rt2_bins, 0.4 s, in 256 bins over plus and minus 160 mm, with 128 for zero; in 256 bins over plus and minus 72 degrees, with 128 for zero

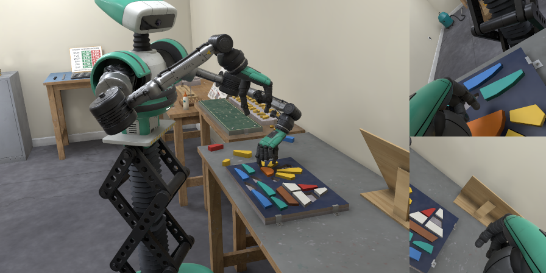R 476 -262 1219, 1 0 -100, 87 49 1, 27, tips 15 18 125, 15 76 126, 7 44 74, -10 40 66, -21 39 60. L 453 104 904, -1 -3 -100, 73 68 -3, 30, tips 15 -16 124, 15 -78 126, 6 -44 74, -10 -40 66, -21 -39 60. Base. Camera 665 -1371 1522, -28 90 -32, 96 28 -5

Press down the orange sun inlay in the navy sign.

0 128 128 128 128 128 128 183 128 128 128 128 128 128 128 128 128 128 128 128 128 128 128 128 128 128 128 128 128 226 127 117 127 127 137 128 128 128 128 128 128 128 128 128 128 128 128 128
